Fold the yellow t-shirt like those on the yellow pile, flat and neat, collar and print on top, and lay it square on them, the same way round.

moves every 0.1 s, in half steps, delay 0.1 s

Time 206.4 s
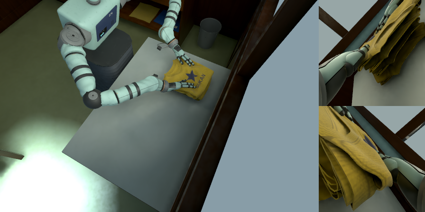C565 R533720379542591502591458507025t548587562i522621581m503628586e428676344 L538720429529591470438542566025t546413562i522380582m503371586e526671529

R496498498t498501501 Lt498500500
R496498498t499500500 L498498496
R496498498t500499500 Lt497499500i502501502
Rt499500500 Lm501501501
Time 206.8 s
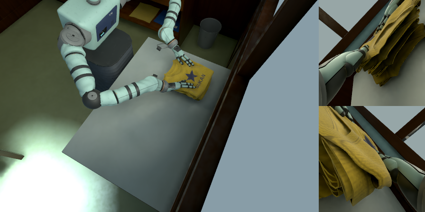C565 R533720379542591502591458507025t547587563i522621581m504629586e428675344 L538720428529591470438542566025t544413562i521380582m503371586e526671528

Rt498501500m500499501 Lt498500500
Rt499501500
Rt498501500 Li502502501
Rt501499500i500499500 Li502501501
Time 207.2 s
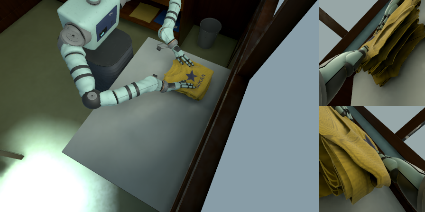C565 R533720379542591502591458507024t546588562i522621581m504629586e427675344 L538720428529591470438542566024t542412562i522380582m503371586e526671528

R498494500t500499500 L498494500i502501500
R498488500500498502500 L498490500i502502500
R498480500 L500484500i502502500m501500500
R498472500500498502500t499500500 L500476500502502502500t503500501i502502499
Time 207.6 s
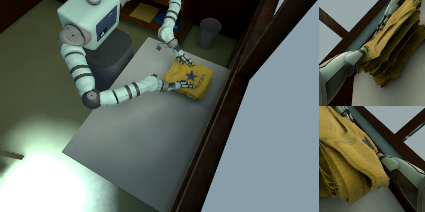C565 R533718378541591503591459507024t546587562i522620581m504629586e428674344 L538718428529591470438542566023t542412562i522382585m504372586e526671528

R498466500500496502500t499501500m500500499 L498470500t504500500i502498494m500499500
R498462500500494504500 L496466500500502502500i501497494
R492460499500492504500m500501499e499466494 L496464504500504502500t502500500i499498498
R486460498500488502500t501500500 L497466508500506500500e501468510
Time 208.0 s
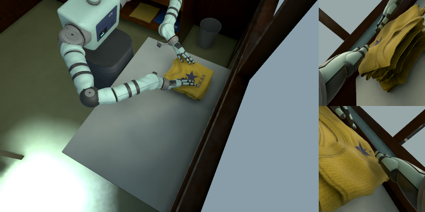C565 R532711378539592504592461510023t545588562i522620581m504628586e428667343 L538712428527591470438540567024t546412562i524381580m504371586e527667528

R479464494500486500500 L495468513500508500500m500500499
R475466491500488500500 L494468519500508500500t501500500i499500502
R471470491500488502500 L492470523500508500500t500501500m499500500
R471472493500488502500 L491472525500510500500t501500500i500499500
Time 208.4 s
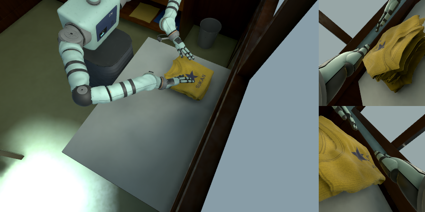C565 R528704376538592508590462519024t546587562i522620581m504629585e424659340 L537706431526591469442541571025t548413562i523380582m504371585e526660533

R471476493500490502500 L491474525500510500500t498499500
R469480491500492502500 L493476525500510500500i500498498
R467482491500492500500 L493478525500512500500t499500500
R467484493500490500500 L491480525500512502500
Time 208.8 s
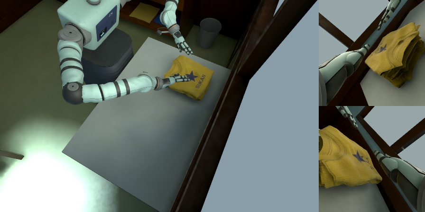C565 R521700374536593510589462525024t546587562i522620581m504629585e418652338 L535701436523591467448541575025t547413562i523379581m503371586e524655540

R471488493500492500500 L491484525500510502500
R476492503500492502500e494468503 L494488521500508500500
R476494503500494502500 L494490519500508500500
R481492494500498498500 L494490519500508500500
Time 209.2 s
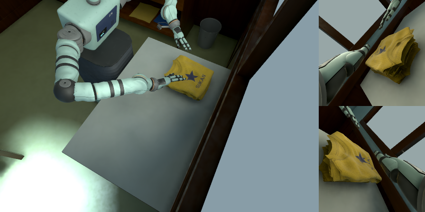C565 R516698373535593512587463531024t546587562i522620581m504629585e414646338 L534698441520591465454540579025t547413562i522379581m503371586e521651547

R477492492500496498500 L492490521500508500500
R471492493500494502500e549330567 L494490519500508500500e491494511
R475492495e553342567 L496492515500506500500e491490511
R472486485e527392549 L499498512
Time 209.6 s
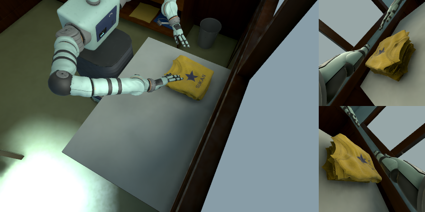C565 R513698373537592514586461533024t546587562i522620581m504629586e414636340 L533697445519592464458540581026t547413562i522379581m503371586e518648552

R481488492498498504500e508462519
Re511498505
L498496496
hold
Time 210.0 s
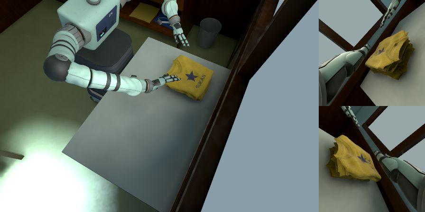C565 R509696371535593514586463534024t546587562i522620581m504629586e416622346 L533697446518591464459540582026t547413562i522379581m503371586e517647553

R496496500 L496494504
R490494497500500498500 L495492511502500502500
R479490490502500496500 L492488517504498502500
R470488485e473500493 L488484521504496502500
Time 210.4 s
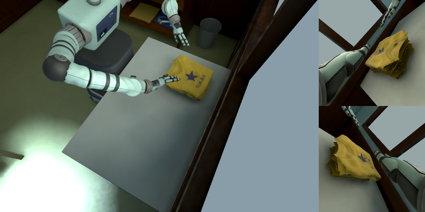C565 R508696370535592514586462535024t546587562i522620581m504629586e415622346 L532696447517592465458539582026t547413562i522379581m503371586e517646553

R466486482502500498500e467502491 L487482526506496503500
R464484480502500496500 L487482530506496503500
R462484482502500496500 L487482532506496503500
R462484482502502496500e457502495 L487482534506496503500
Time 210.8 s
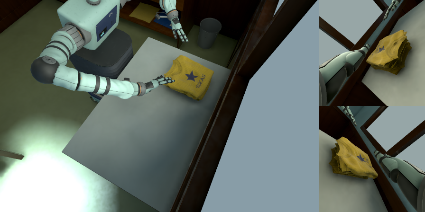C565 R501693366538591515585459534024t546587562i522620581m504629586e406622344 L530692453517594469455535582026t547413562i522379581m503371586e513642558

R460484482502500496500e453508493 L485480532509498505500
R458484484504500496500e453510495 L485480532509500505500
R458484486503500494500e453510497 L485480532508500503500
R458486486501500494500e449516497 L487482532509500505500
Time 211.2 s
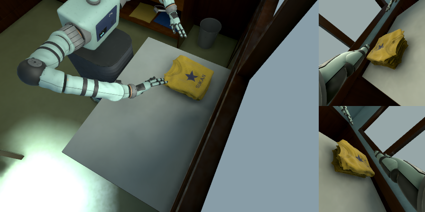C565 R493690362542589517583455532024t546587562i522620581m504629586e395623343 L527689460514596475453529583026t547413562i522379581m503371586e507638563

R459486490502500496500e447524498 L487484530509500505500
R461486492504500496500 L487484530507500505500
R467486493 L491484525504500504500
R475490495502500498500 L492490517504500502500
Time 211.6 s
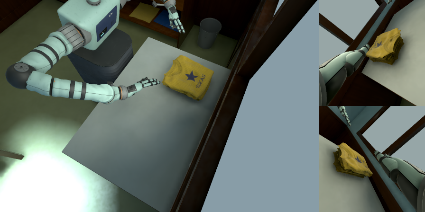C565 R484688360546587518581451532024t546587562i522620581m504629586e382628342 L525686467511597480452522585026t547413562i522379581m503371586e501635568

R486494498500500498500 L495494509
R492496501 L498496504
hold
hold
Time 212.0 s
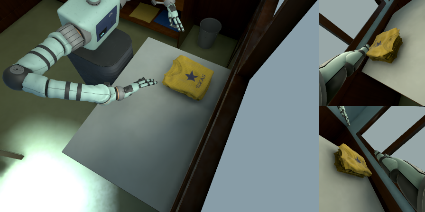C565 R482687359546587518581450532024t546587562i522620581m504629586e377631343 L524685469510598482452521585026t547413562i522379581m503371586e499635569

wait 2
R498494500
hold
R496494502
hold
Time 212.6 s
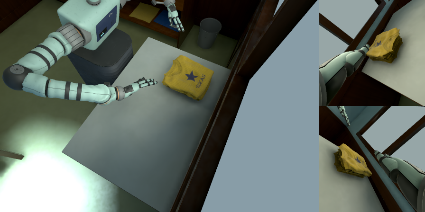C565 R482687359546587518581450532024t546587562i522620581m504629586e377631343 L524685469510598482452521585026t547413562i522379581m503371586e499635569

hold
Li500501500
Lt503502501i500502502
Lt516518511i498509509m500506506
Lt517542527i497519515m500516513
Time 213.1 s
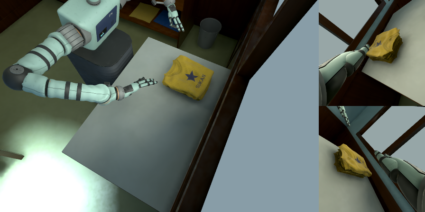C565 R482687359546587518581450532024t546587562i522620581m504629586e377631343 L524685469510598482452521585025t548414562i522381584m503371586e499635569

Lt497565537i496524516m500528517
Lt460576532i497519511m500528513
Lt454559517m500522506
Lt463535502
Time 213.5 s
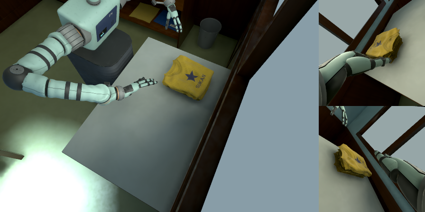C565 R482687359546587518581450532024t546587562i522620581m504629586e377631343 L524685469510598482452521585061t551476601i518407603m503398604e499635569

Lm500505500
Lt492506498m500502500
Rt504498501i500499503m500499501
Rt517482511i498492510m500493506
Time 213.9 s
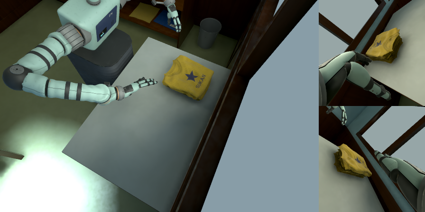C565 R482687359546587518581450532024t546587562i522620581m504629586e377631343 L524685469510598482452521585081t514510604i517411604m503410605e499635569

Rt517457527i497484515m500483514
Rt497434538i496477517m500469517
Rt460424532i497477514m500469513
Rt455442516
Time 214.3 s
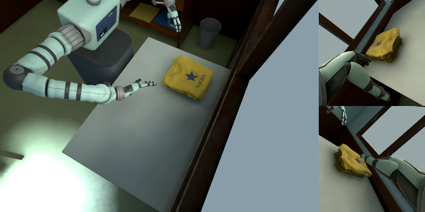C565 R482687359546587518581450532045t563549588i519605596m504611600e377631343 L524685469510598482452521585081t513511603i517411604m503410605e499635569

Rt464465502m500491501
hold
Rt491494498
Rt496498499
